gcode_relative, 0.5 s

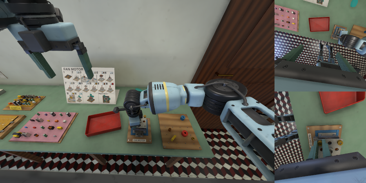R 410 30 109, 0 -1 -100, 98 20 -1, 14. L 377 212 464, 0 0 -100, 0 -100 0, 110. Base. Head 2 42. Camera 145 3 607, 74 3 -67, 3 -100 0

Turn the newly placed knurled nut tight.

T1 G91 G1 X-0.6 Y-0.2 Z-0.9 A0.1 B0.0 C2.0 S28.9
